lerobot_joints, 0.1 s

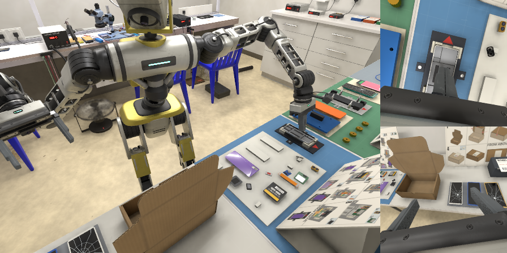R joints -30 35 74 143 -82 85 -20, 287 -357 250, 78 36 -52, 45 -89 5, 110. L joints 52 103 -78 107 -96 47 19, 338 530 56, 31 6 -95, 20 -98 0, 0. Torso joints 371. Base. Camera 766 -195 609, -71 33 -62, 42 91 0
{"right_j1.pos": -30.1, "right_j2.pos": 35.0, "right_j3.pos": 73.7, "right_j4.pos": 143.0, "right_j5.pos": -82.1, "right_j6.pos": 84.5, "right_j7.pos": -20.0, "right_grip.pos": 100, "left_j1.pos": 52.5, "left_j2.pos": 103.3, "left_j3.pos": -77.6, "left_j4.pos": 106.8, "left_j5.pos": -95.6, "left_j6.pos": 46.8, "left_j7.pos": 19.2, "left_grip.pos": 0, "t1.pos": 371.2, "forward.pos": 0.0, "left.pos": 0.0, "turn_left.pos": 0.0}

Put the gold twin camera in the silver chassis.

{"right_j1.pos": -30.1, "right_j2.pos": 35.0, "right_j3.pos": 73.6, "right_j4.pos": 143.0, "right_j5.pos": -82.1, "right_j6.pos": 84.5, "right_j7.pos": -20.0, "right_grip.pos": 100, "left_j1.pos": 53.1, "left_j2.pos": 100.4, "left_j3.pos": -74.9, "left_j4.pos": 106.2, "left_j5.pos": -97.0, "left_j6.pos": 50.5, "left_j7.pos": 21.7, "left_grip.pos": 21, "t1.pos": 371.2, "forward.pos": 0.0, "left.pos": 0.0, "turn_left.pos": 0.0}
